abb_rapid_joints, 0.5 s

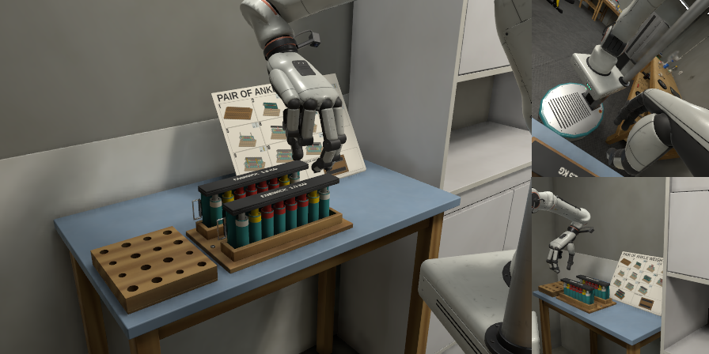R joints -46 21 86 -34 135 150, 338 350 1024, -3 6 -100, -91 -41 0, 51, tips 21 30 176, 34 103 179, 9 102 178, -14 57 92, -31 57 82. Torso joints 463. Base. Camera -548 593 1357, 91 -16 -38, -18 -98 -1
MoveAbsJ [-45.7,21.2,85.7,-34.3,135.3,149.5], vmax, fine, tool0;
g_MoveTo 50.9;
Set_thumb [21.1,30.3,176.5];
Set_index [34.3,102.6,178.5];
Set_middle [8.7,102.4,178.2];
Set_ring [-14.0,57.1,92.2];
Set_little [-30.9,57.1,82.2];
Set_torso [462.9];
Set_base [0.0,0.0,0.0];

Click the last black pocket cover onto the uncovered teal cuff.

MoveAbsJ [-46.0,20.2,86.8,-34.7,136.5,149.2], vmax, fine, tool0;
g_MoveTo 51.0;
Set_thumb [21.2,30.4,176.5];
Set_index [34.3,102.7,178.5];
Set_middle [8.6,102.5,178.2];
Set_ring [-14.0,57.2,93.8];
Set_little [-29.9,55.1,84.2];
Set_base [-0.1,0.0,0.0];
